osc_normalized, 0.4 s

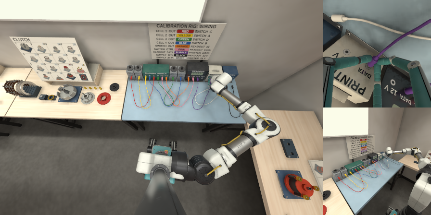R 778 -368 47, 55 -1 -83, -14 98 -11, 5, tips 0 -18 197, 3 3 198, -4 3 198. Base. Camera 117 -2 916, 36 5 -93, 13 -99 -1

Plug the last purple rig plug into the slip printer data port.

[0.061, 0.006, 0.000, 0.000, 0.000, 0.000, 0.40, 0.000, 0.000, 0.000, 0.000, 0.000, 0.000, 0.000, 0.000, 0.000, 0.000, 0.000, 0.000]
